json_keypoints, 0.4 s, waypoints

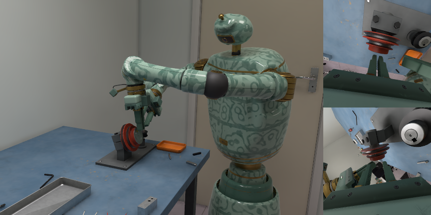R 555 0 148, 59 65 -48, -57 -8 -82, 32. L 598 63 144, -9 12 -99, -76 -64 -1, 6. Camera 1065 1094 496, -46 -86 -24, -88 47 2
{"right": {"points": [484.1, -78.2, 204.8, 570.3, 1.7, 169.2, 540.7, -2.5, 126.4]}, "left": {"points": [608.4, 48.8, 262.6, 588.1, 55.1, 143.8, 607.7, 71.7, 144.1]}}

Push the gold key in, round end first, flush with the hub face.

{"right": {"points": [471.5, -88.5, 221.2, 565.7, -7.6, 197.0, 520.4, -14.2, 131.2]}, "left": {"points": [571.5, 91.2, 296.9, 530.7, 80.2, 177.7, 591.6, 131.3, 178.7]}}
